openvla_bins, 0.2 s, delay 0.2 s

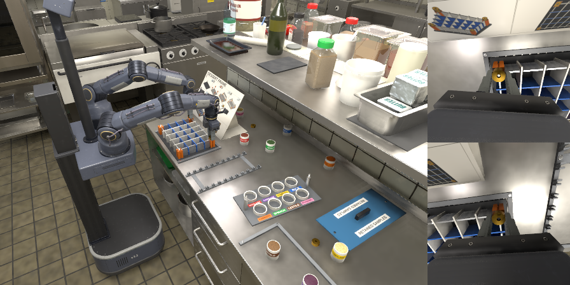R -14 -33 1634, 0 81 59, 46 52 -72, 29. L -148 -172 1822, 1 81 59, 35 55 -76, 29. Base. Camera 1009, 0 -81 -59

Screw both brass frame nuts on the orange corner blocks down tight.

128 128 128 128 200 180 55 128 128 128 128 200 180 55 128 128 128
